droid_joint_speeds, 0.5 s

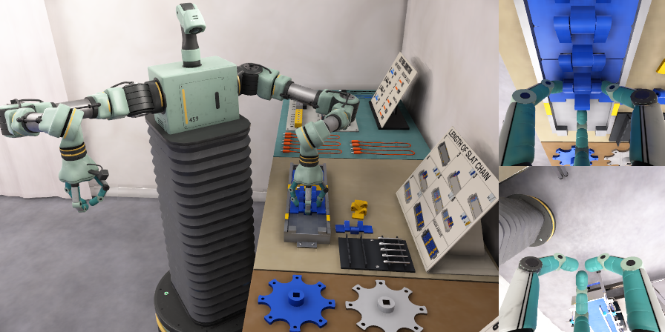R joints 117 79 -105 109 -125 123 -107, 387 -464 213, 0 0 -100, 6 -100 0, 12, tips 0 -14 132, 12 7 132, -12 7 133. L joints 75 41 -83 108 -137 106 118, 482 178 52, 5 -4 -100, 9 100 -4, 56, tips 0 39 146, 33 -18 146, -27 -16 146. Torso joints 397. Base. Camera 1445 -520 807, -79 41 -45, 47 88 -4

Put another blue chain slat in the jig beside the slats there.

[0.00, 0.00, 0.00, 0.00, 0.00, 0.00, 0.00, 0.92, 0.000, 0.000, 0.000, 0.000, 0.000, 0.000, 0.000, 0.000, 0.000, 0.00, 0.00, 0.00, 0.00, 0.00, 0.00, 0.00, 0.70, 0.000, 0.033, 0.008, 0.026, -0.034, 0.014, -0.007, -0.006, 0.003, 0.000, 0.000, 0.000, 0.000]
